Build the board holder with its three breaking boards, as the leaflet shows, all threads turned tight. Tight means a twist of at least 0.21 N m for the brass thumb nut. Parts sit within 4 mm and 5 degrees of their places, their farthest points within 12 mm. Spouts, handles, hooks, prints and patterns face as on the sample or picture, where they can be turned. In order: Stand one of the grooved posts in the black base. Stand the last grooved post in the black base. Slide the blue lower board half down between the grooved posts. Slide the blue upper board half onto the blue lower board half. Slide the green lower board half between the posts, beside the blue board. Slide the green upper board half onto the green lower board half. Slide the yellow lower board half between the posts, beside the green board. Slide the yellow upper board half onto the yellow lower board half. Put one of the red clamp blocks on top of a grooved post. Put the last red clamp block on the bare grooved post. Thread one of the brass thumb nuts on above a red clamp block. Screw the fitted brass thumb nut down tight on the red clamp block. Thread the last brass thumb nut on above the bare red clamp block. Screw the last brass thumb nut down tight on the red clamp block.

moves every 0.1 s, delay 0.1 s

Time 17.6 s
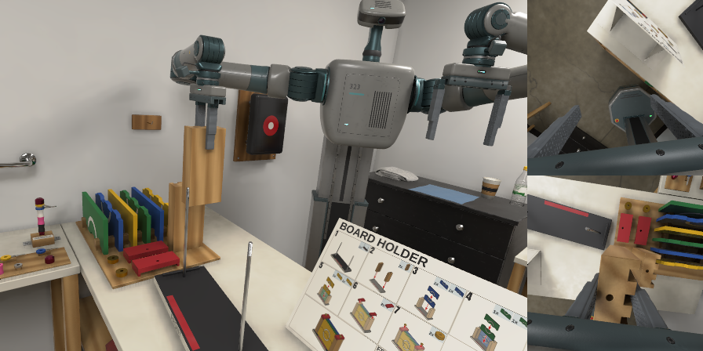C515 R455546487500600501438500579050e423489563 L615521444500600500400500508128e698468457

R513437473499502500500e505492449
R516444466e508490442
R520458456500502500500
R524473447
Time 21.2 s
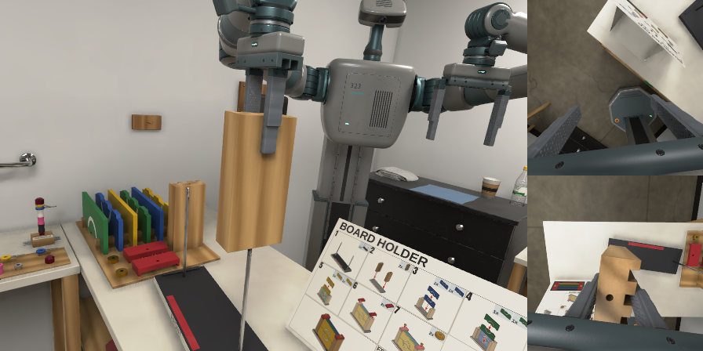C515 R494527384500600500449499586050e478476467 L615521444500600500400500508128e698467457

R501504502
R501504502
R501504502
R501504502
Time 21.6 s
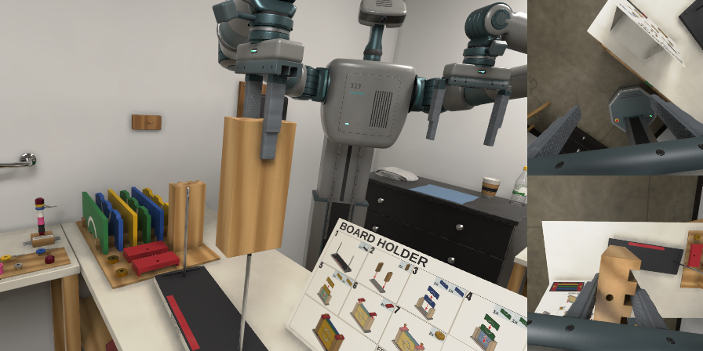C515 R494529384500600500449499586050e477477467 L615521444500600500400500508128e698467457

R501504502e504501498
R501503502
R501503502
R501503502
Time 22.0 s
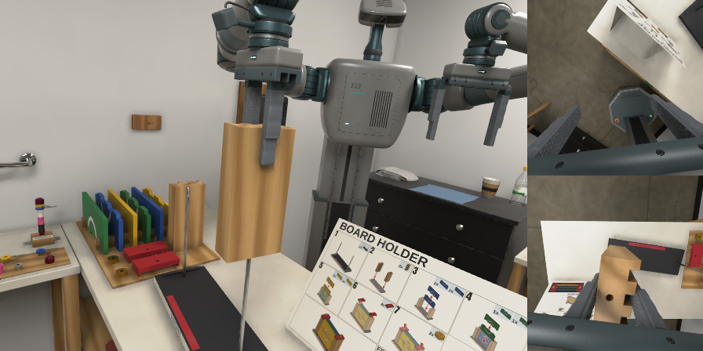C515 R494531384500600500449499586050e477478467 L615521444500600500400500508128e698467457

R501504502
R501503502
R501497502
hold
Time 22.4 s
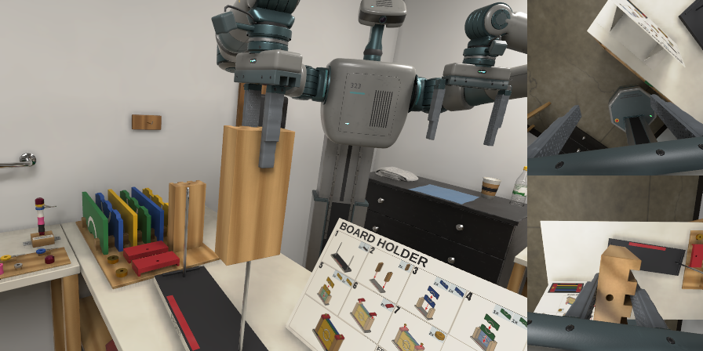C515 R494532384500600500449500586050e476478467 L616521444500600500400500508128e698467457

hold
hold
hold
hold
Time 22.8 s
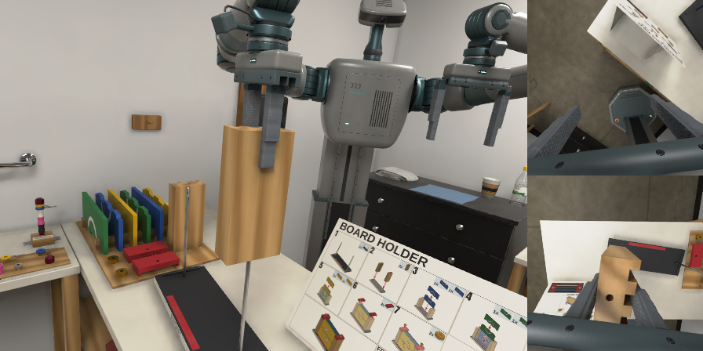C515 R494532384500600501449499586050e477478467 L615521444500600500400500508128e698467457

hold
R501497504
R502497505
R503497503
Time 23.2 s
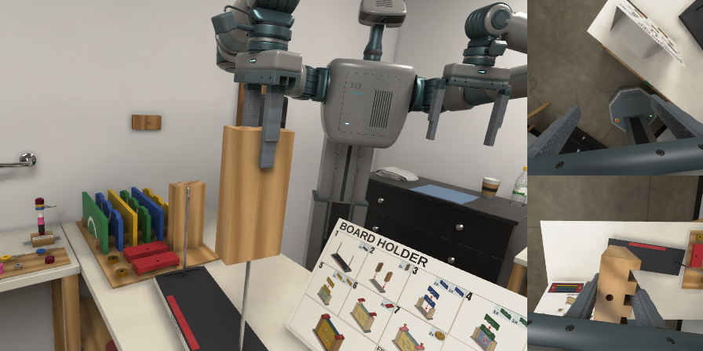C515 R494532384500600500449500586050e476478467 L615521444500600500400500508128e698467457

R504497501
R502497499
R500497499
R498497500
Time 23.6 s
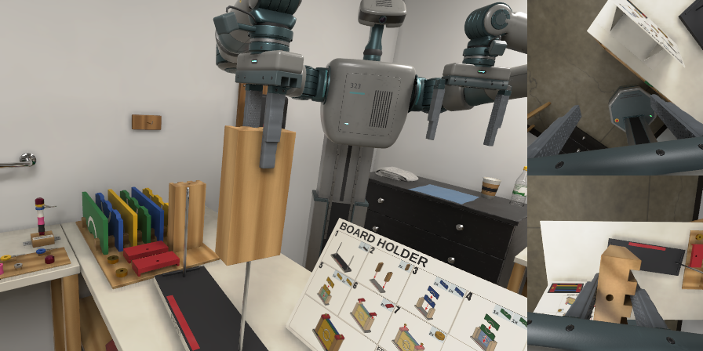C515 R494533384499600500449499586050e476478467 L615521444500600500400500508128e698467457

R498497502
R499497503
R501498503
R502500503
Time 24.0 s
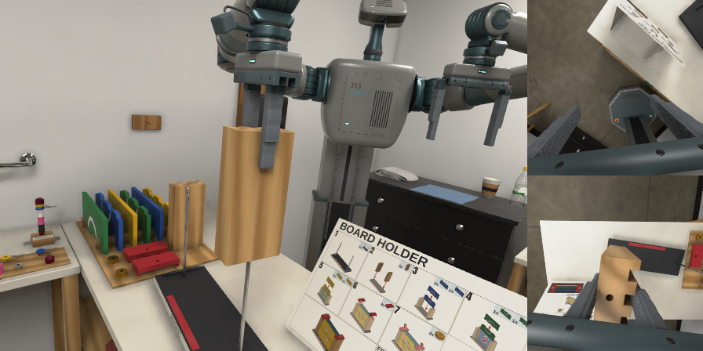C515 R494533384500600501449499586050e476478467 L616521444500600500400500508128e698467457

R503501503
hold
hold
R501497502
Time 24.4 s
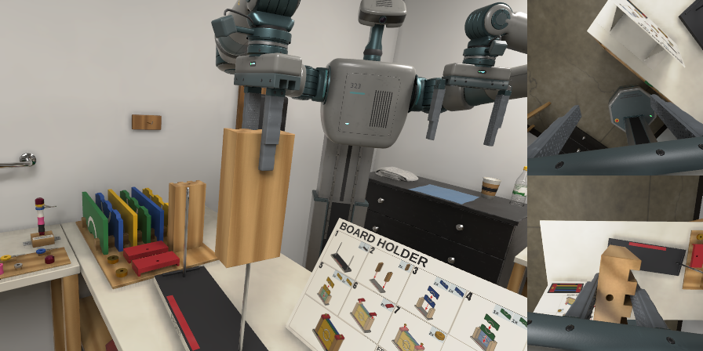C515 R494534384500600500449500586050e476479467 L615521444500600500400500508128e698467457

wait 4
R501497503
hold
hold
hold
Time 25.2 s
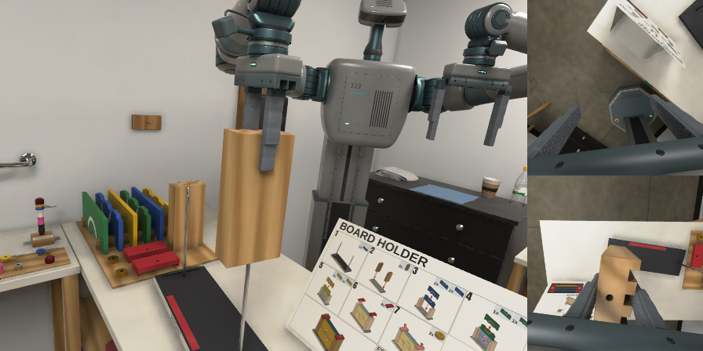C515 R494534384500600500449500586050e476479467 L615521444500600500400500508128e698467457

R501506502
R501517502
R500532502
R500544502
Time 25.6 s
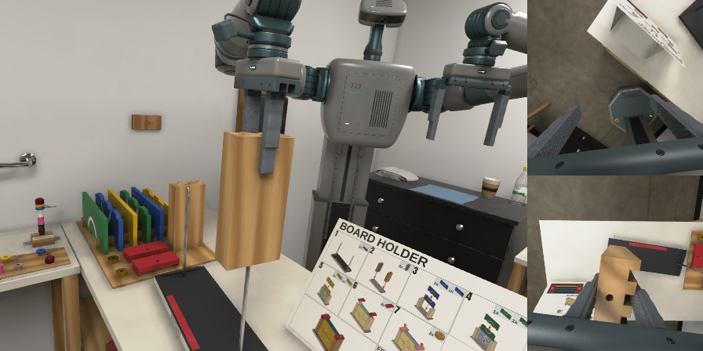C515 R494536384500600500449500586050e475480468 L615521444500600500400500508128e698467457

R500551502
R501554503e501529499
R501555503e504528497
R501555503e506529497
